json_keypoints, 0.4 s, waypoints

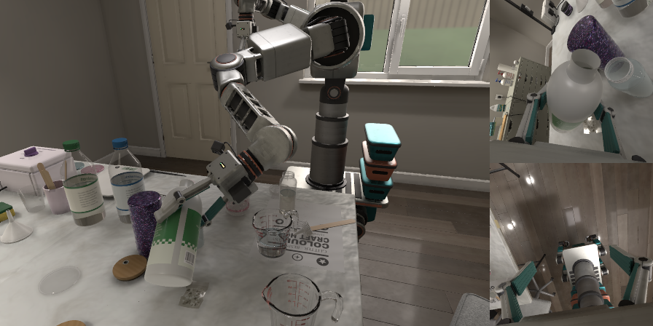R 418 26 361, 0 0 -100, 0 -100 0, 144. L 305 909 125, 67 52 -53, -22 -55 -81, 79. Camera 12 1348 473, 28 -88 -39, -95 -30 -2
{"right": {"points": [418.4, 26.3, 481.1, 418.2, 108.2, 361.1, 418.3, -55.7, 361.2]}, "left": {"points": [224.8, 846.2, 189.0, 294.2, 881.5, 85.0, 315.5, 936.0, 165.2]}}

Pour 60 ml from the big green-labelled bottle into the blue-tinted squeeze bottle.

{"right": {"points": [418.2, 25.6, 481.3, 418.1, 107.7, 361.3, 418.2, -56.3, 361.2]}, "left": {"points": [225.2, 842.2, 181.2, 293.2, 889.4, 83.5, 313.8, 932.1, 159.4]}}
